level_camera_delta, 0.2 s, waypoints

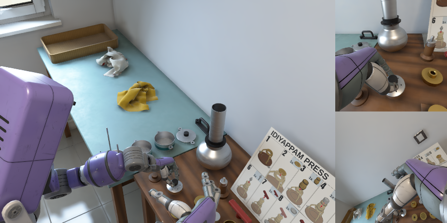R 21 542 423, -36 23 90, 93 5 36, 96, tips 15 -12 123, 21 106 124, 4 106 125, -13 107 122. L 14 980 791, 38 90 -22, -52 1 -85, 9, tips 15 -29 124, 15 -62 125, 6 -44 68, -10 -41 61. Camera 1855, -1 63 78, 100 1 0

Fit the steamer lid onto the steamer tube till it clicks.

R500500500 L502467503500499500491t503471489i506528487m500500498r500500498
